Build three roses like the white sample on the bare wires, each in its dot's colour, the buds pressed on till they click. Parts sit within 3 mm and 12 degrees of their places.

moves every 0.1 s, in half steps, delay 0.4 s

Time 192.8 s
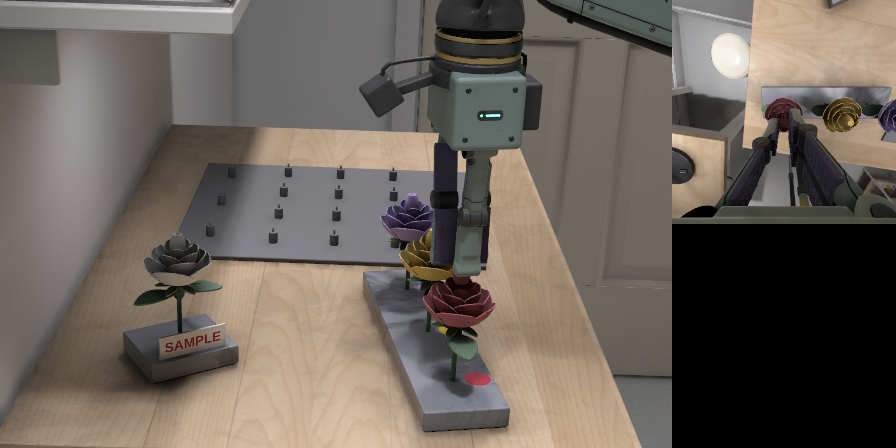C522 R527587450500600500484500599012e612554446

R500506500500500500505
hold
hold
hold
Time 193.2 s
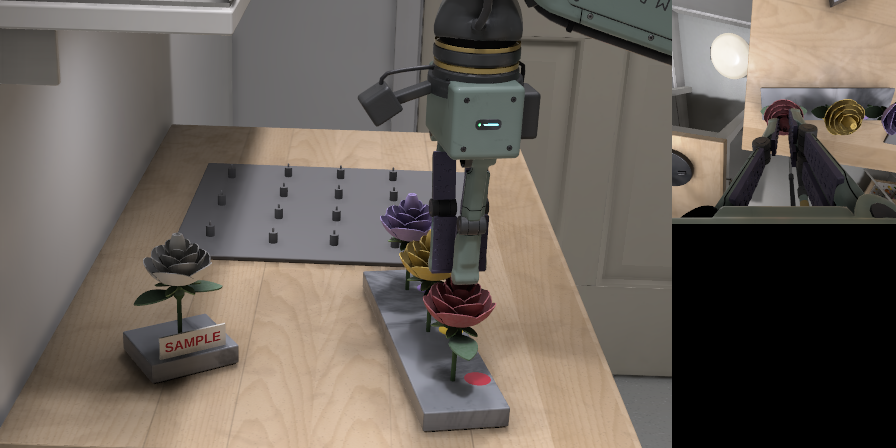C522 R526588450500600500484500599012e612555445

R500500500500500500492
hold
hold
hold
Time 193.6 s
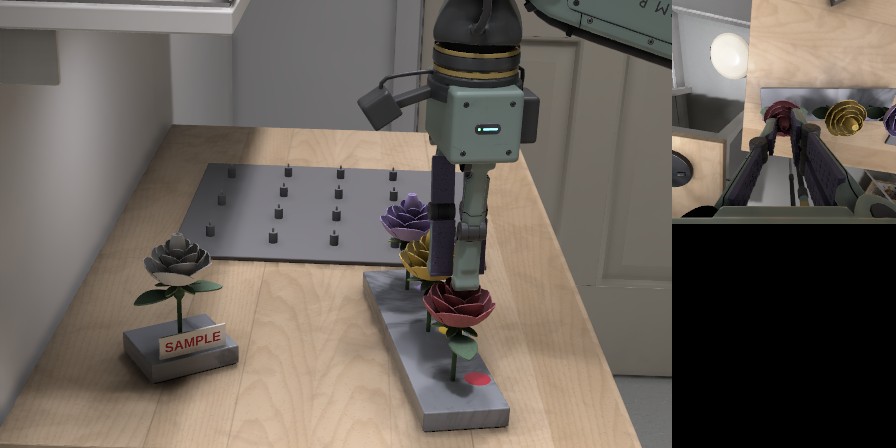C522 R526589450500600500484500599017e612555445

R500502500
R500508500500500500497
R500514500
R500520500
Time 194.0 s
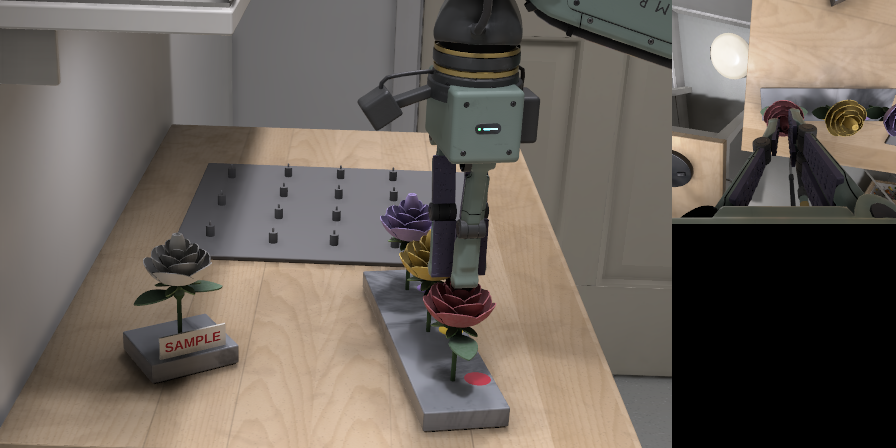C522 R526589450500600500484500599011e612555445

R500524500
R500526500
hold
hold
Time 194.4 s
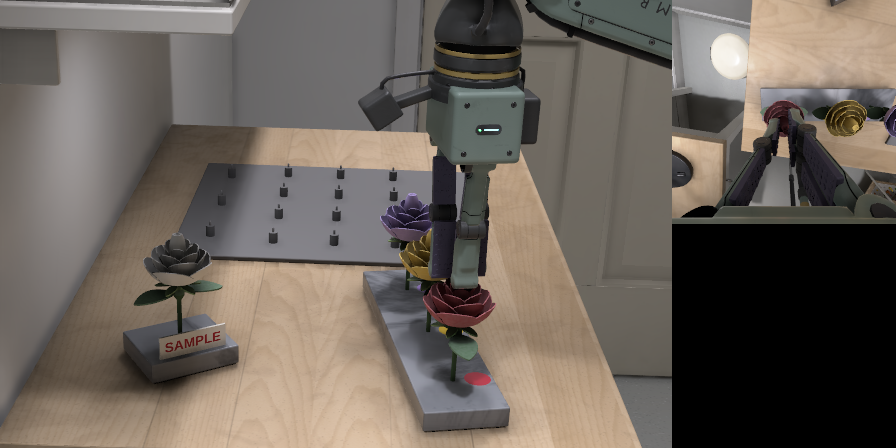C522 R526589450500600500484500599010e612555445

R500512500
R500502500
R500500500
R500498500
hold
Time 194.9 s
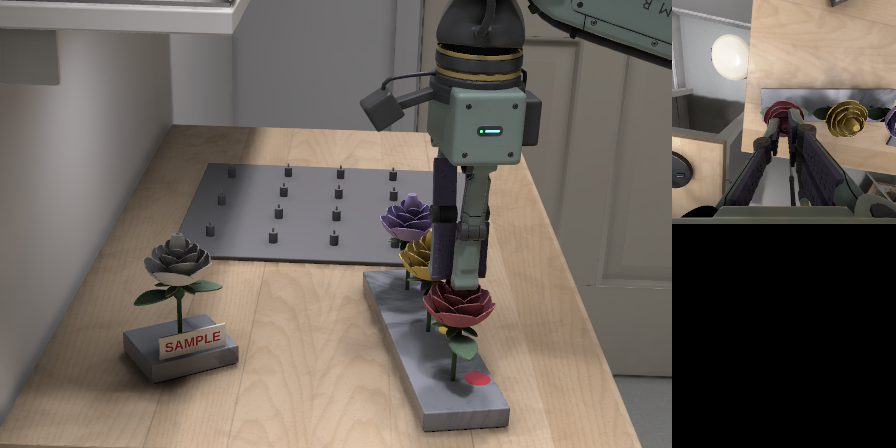C522 R526589450499600499484500599010e612556445

hold
hold
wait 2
R500496500
hold
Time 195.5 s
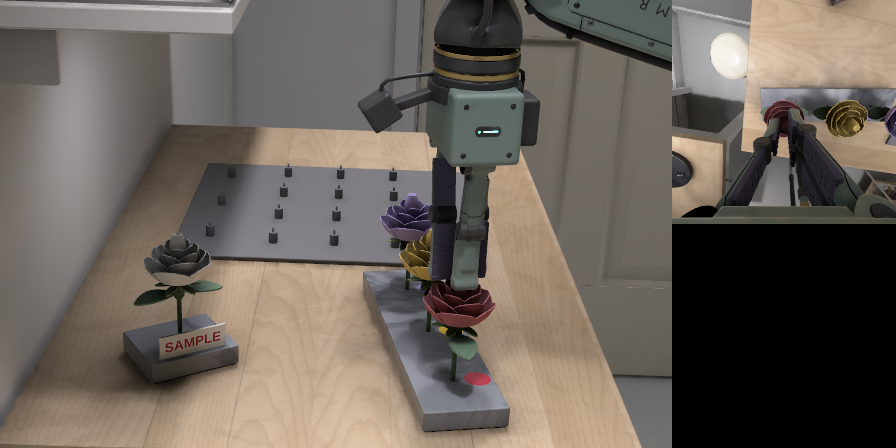C522 R526589450500600500484500599010e612555445

hold
hold
R500498500500500500514
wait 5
R500498502
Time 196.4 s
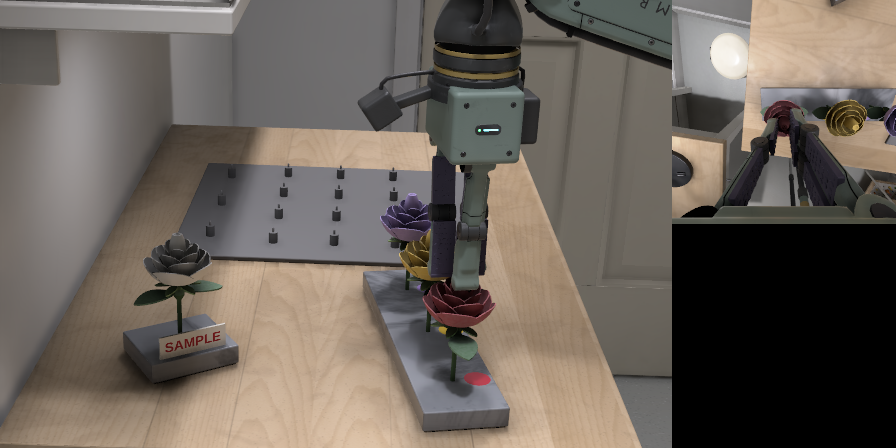C522 R526589450500600500484500599022e612555445

R500480502
R502458506500500500540
R507442524500500500540
R510436548500500500540
R513444563500500500540e496476510
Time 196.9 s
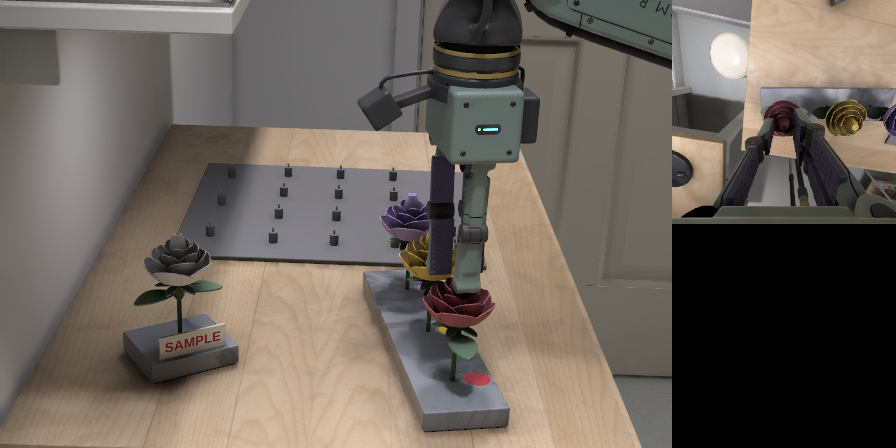C522 R526587450500600500484500599024e612554446

R515454567500500500533e494488506
R513468555e490502500
R510478540e490502500
R505490520
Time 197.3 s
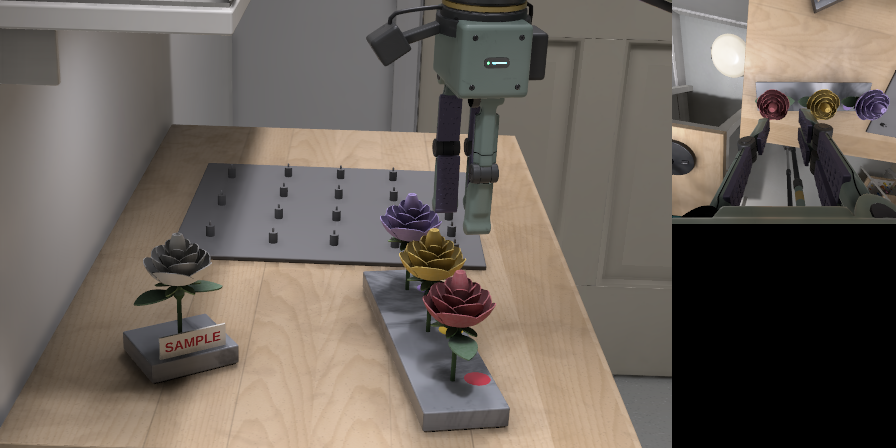C522 R528575458500600500484500599045e611548448

hold
hold
hold
hold
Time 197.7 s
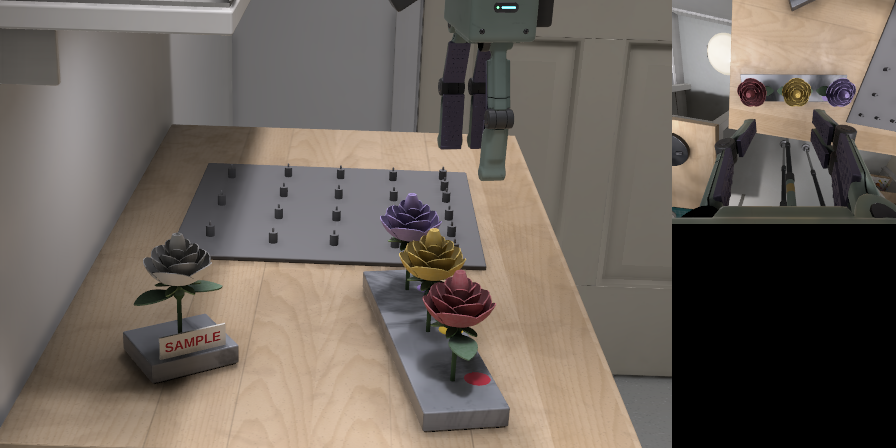C522 R531570467500600500484500599070e610548448

hold
R500502500
hold
hold
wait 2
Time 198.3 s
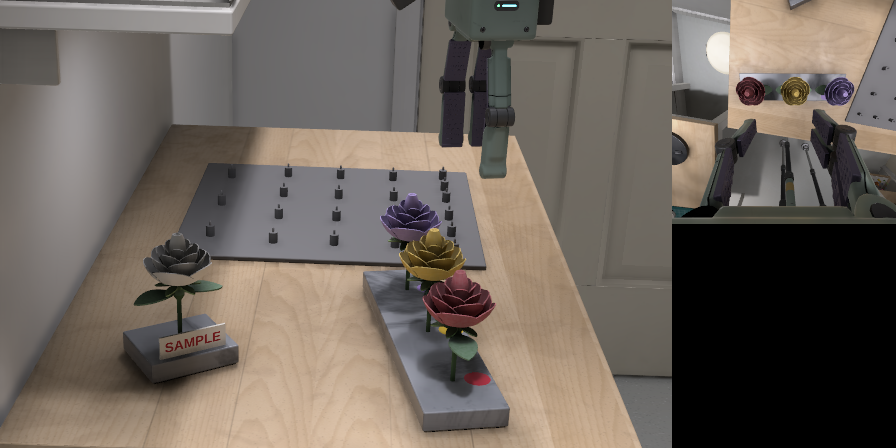C522 R531570467500600500484500599070e610548448

hold
hold
hold
hold
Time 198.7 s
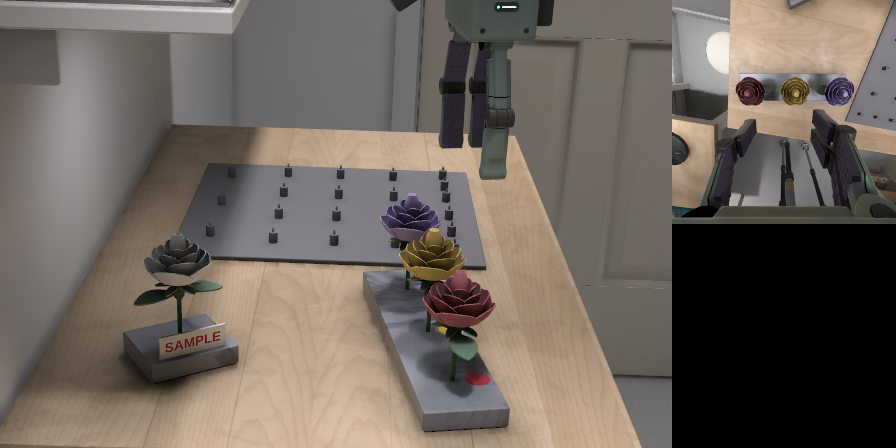C522 R531570467500600500484500599070e610548448

hold
hold
hold
hold
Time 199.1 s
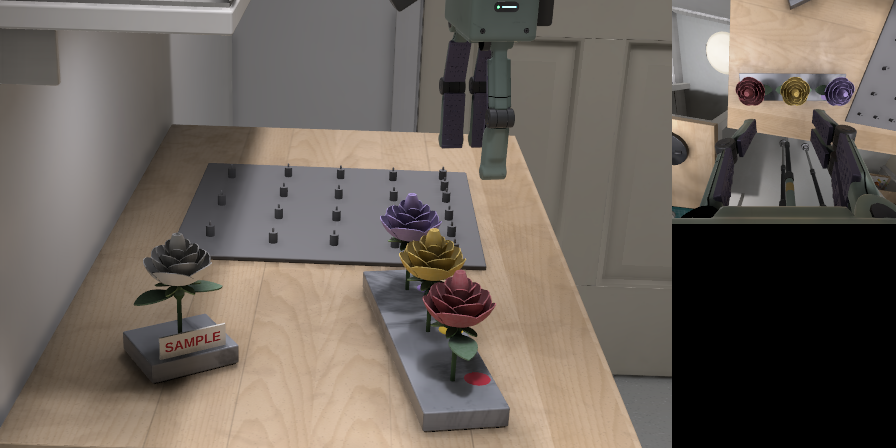C522 R531570467500600500484500599070e610548448

done
